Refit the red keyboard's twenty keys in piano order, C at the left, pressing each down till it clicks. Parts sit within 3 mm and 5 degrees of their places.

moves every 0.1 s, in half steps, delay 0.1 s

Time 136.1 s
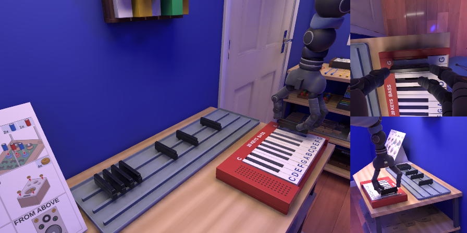C526 R593585421495600506562508422073t500447677i515553678m485531676e702471415

R498504493t500511499i500482498m500502501
R500504497
R500506497i500481498
R500508497i500480498
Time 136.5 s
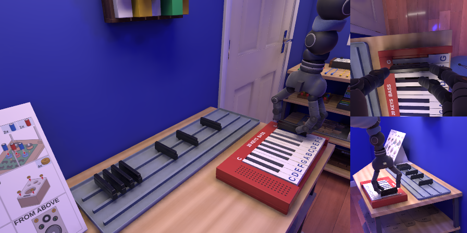C526 R593586420494600507562510422074t500446676i515553678m485533677e702471415

R501506496
R501506496499500499500
R500506497497500497500
R499506499496500496500
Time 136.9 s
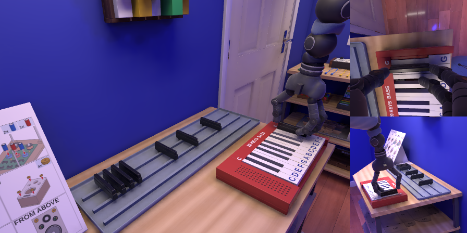C526 R593588420494600506562509422075t500446676i515553678m485533677e702472416

R499506499496500496500
R499504499
R499502499
R500500497t500512499i500482498
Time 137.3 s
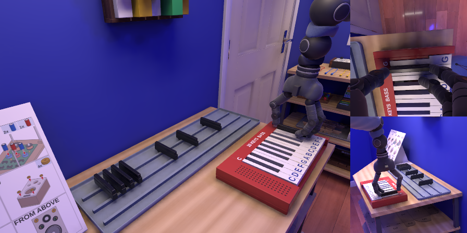C526 R593590420496600504562505422075t500446676i515553678m485533677e699473416

R500496497
hold
Ri500480498
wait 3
Ri500482498
R500498497t500506500i500491500
Rt500499500i500500501
Rt500498500i500502500m500502500
Rt500497500i500503500m500503500
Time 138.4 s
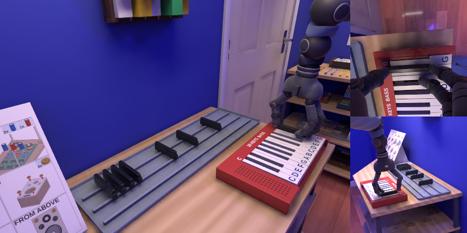C526 R593590420496600504562505422077t500445677i515554679m485533677e699473416

Rt500497500i500504500m500505500
Rt500492500i500510500m500515501
Rt500492500i500514499m500524501
Rt500496500i500515499m500521501
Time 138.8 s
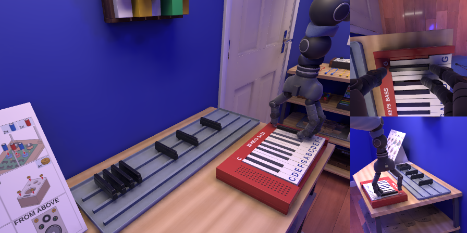C526 R593590420497600504562505422090t500439677i515558679m485543678e699473416

Rt500501500i500512499m500513500
Rt500502500
R500484497i500499500m500504500
R500466497i500493500
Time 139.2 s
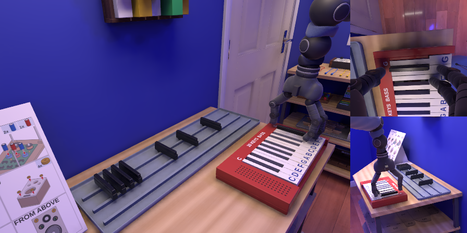C526 R593590420496600504562505422106t500438677i515572678m485559678e699473416

R486462509497500497500i500490501
R467478527493498493500
R453494541494498492500i500495500m500499500
R451502545e435492509
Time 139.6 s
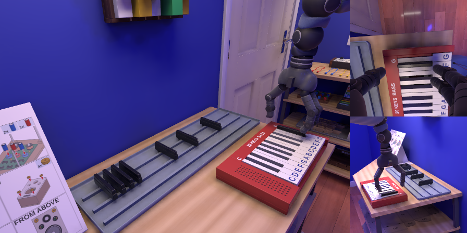C526 R589584424499600500562501422102t500438677i515563678m485561678e695470417

R464508534e454498507
R481514518e476508505
R493518505e492516506
R499514499503500503500e502514504
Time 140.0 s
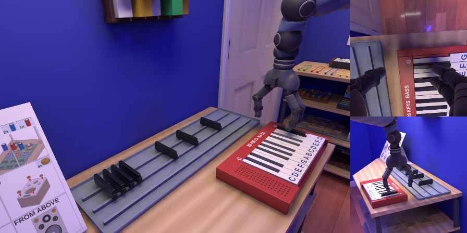C526 R582587431501600500562499422101t500438677i515561678m485561678e685469418

R500510497
R500512497503500503500
R500512497i500499501
Ri500499502
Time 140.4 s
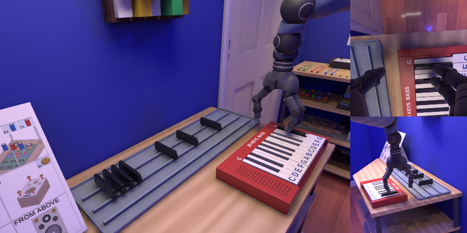C526 R582588431501600500563500422101t500438677i515562677m485561678e684470418

hold
hold
R501508496t500499500m500501500
R501494496t500494500i500504503m500506500
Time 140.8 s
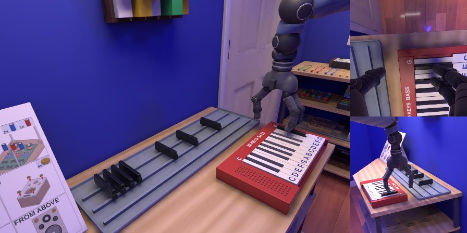C526 R582588431502600500563499422102t500438677i515562677m485561678e683470419

R497478497502502504500i500505503
R476476500t500496500i500506501
R450480501i500502499
R424490504i500500499e428490502
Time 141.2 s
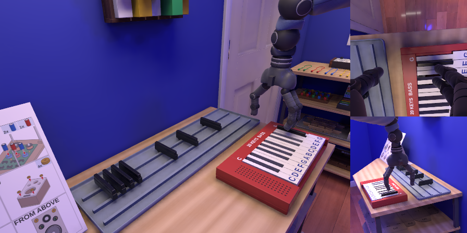C526 R578585431500600500562500422112t500432677i515567680m485566678e683469418

R408494506504500501500i500499499e412490502
R401494508e408496500
R400496509503502503500e409502499
R401498511503502503500e412506496
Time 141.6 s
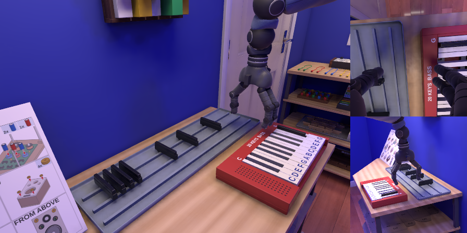C526 R559585434500600501562501422112t500432677i515566679m485566678e665466418

R402500514504500504500e409508493
R406508523504500504500e412514493
R414516533
R430520539503500503500
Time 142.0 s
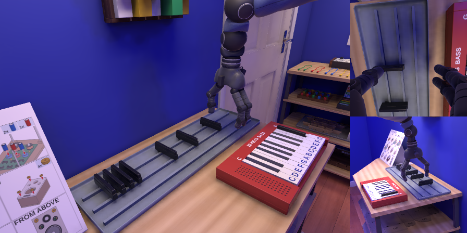C526 R539586438498600503561503421112t500432677i515566679m485566678e645467417

R450524538503500503500
R470516530
R483510519
R490502508
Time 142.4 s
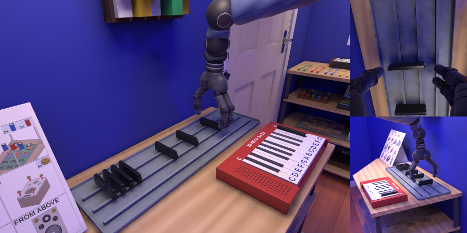C526 R528591446498600503561504421112t500432677i515566679m485566678e633472416

hold
hold
hold
hold
